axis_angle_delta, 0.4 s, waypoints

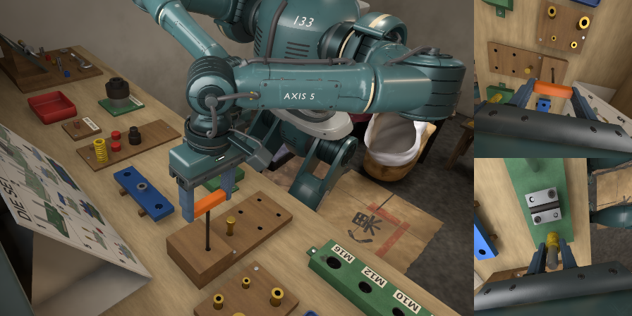R 355 74 80, -1 0 -100, -100 -1 1, 26. L 541 240 171, 0 0 -100, 100 1 0, 69. Base. Camera 796 547 573, -57 -55 -61, -74 67 7

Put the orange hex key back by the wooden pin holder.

right position: 0.0 0.0 -0.2; gripper: 4.2
left position: 0.0 0.0 0.0; gripper: 5.9
base: 0.0 0.0 0.0
